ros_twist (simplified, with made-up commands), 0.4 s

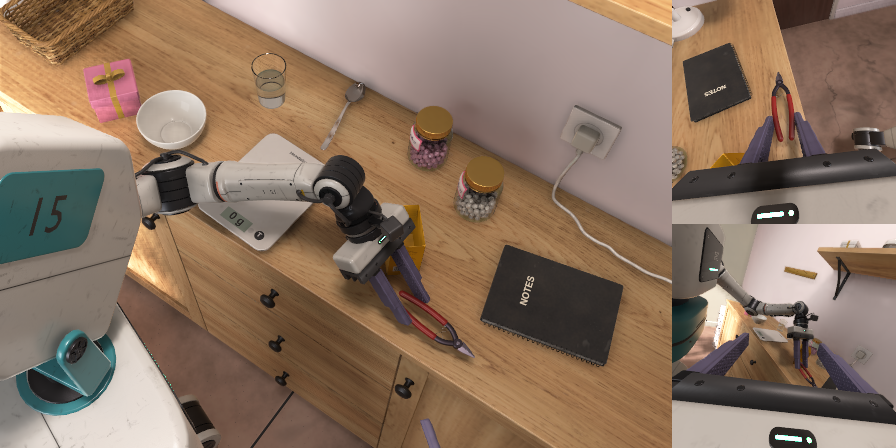R 308 -234 229, 36 93 -7, 91 -33 25, 128. L 530 -66 65, 15 -59 -80, -97 -24 0, 39. Camera 139 -365 1100, 32 41 -86, 80 -60 1

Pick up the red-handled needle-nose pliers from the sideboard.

right_twist: {linear: {x: 0.000, y: 0.000, z: 0.000}, angular: {x: 0.00, y: 0.00, z: 0.00}}
right_gripper: {position: 0.128}
left_twist: {linear: {x: 0.013, y: -0.049, z: 0.069}, angular: {x: -0.59, y: -0.14, z: 0.00}}
left_gripper: {position: 0.037}
